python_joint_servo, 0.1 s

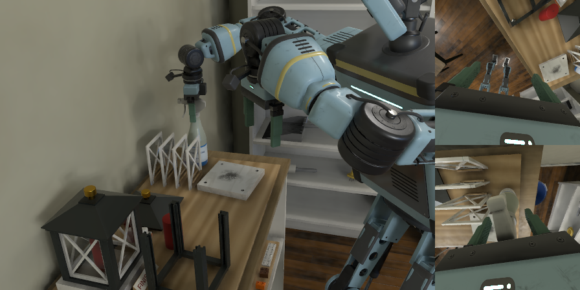R joints 4 106 0 93 105 -75 33, 394 -587 209, 0 -1 -100, -50 -87 0, 72. L joints 117 4 -68 85 97 -113 84, 431 -29 381, 0 0 -100, 0 -100 0, 110. Torso joints 468. Base. Camera 847 730 783, -34 -83 -45, -92 40 -5
right.servo_j([0.069, 1.848, 0.008, 1.622, 1.828, -1.308, 0.580])
right.gripper.move(0.072)
left.servo_j([2.040, 0.072, -1.194, 1.481, 1.690, -1.966, 1.460])
left.gripper.move(0.110)
torso.move(0.468)
base.move(0.000, 0.000, 0.000)

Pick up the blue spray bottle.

right.servo_j([0.033, 1.837, 0.017, 1.622, 1.814, -1.279, 0.584])
left.servo_j([2.039, 0.071, -1.194, 1.479, 1.690, -1.966, 1.458])
